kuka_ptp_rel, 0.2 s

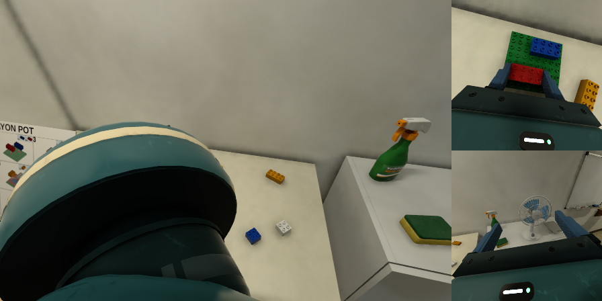R joints 49 63 -4 132 -113 61 11, 456 -238 1253, 89 45 -7, 45 -84 30, 110. L joints -27 22 64 100 -142 63 -4, 199 701 768, 44 49 -75, 74 -67 0, 62. Torso joints 348. Base. Head 62 38. Camera 70 76 1288, 37 70 -61, 88 -47 0

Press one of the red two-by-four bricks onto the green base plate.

R: PTP_REL {A1 -0.35, A2 0.12, A3 0.32, A4 0.01, A5 0.14, A6 -0.14, A7 -0.09}
L: PTP_REL {A1 -0.12, A2 -0.38, A3 0.26, A4 0.73, A5 -0.06, A6 -0.35, A7 0.03}
L: GRIP(76.2)
